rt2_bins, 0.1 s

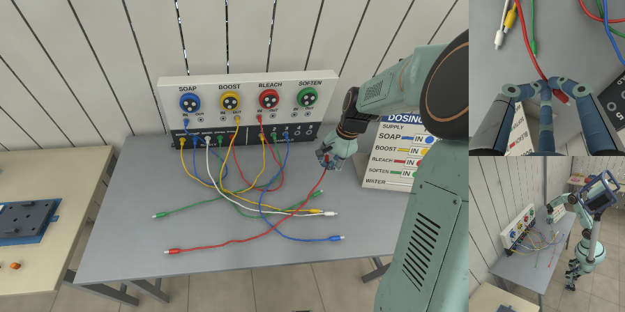R 462 -160 123, 4 -2 -100, 100 -9 4, 1, tips 0 -8 145, 11 4 147, -5 1 147. Base. Head -6 49. Camera 50 202 676, 66 -7 -75, -10 -99 0

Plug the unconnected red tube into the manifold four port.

0 145 131 124 128 127 142 255 128 128 128 128 128 128 128 128 128 128 128 128 128 128
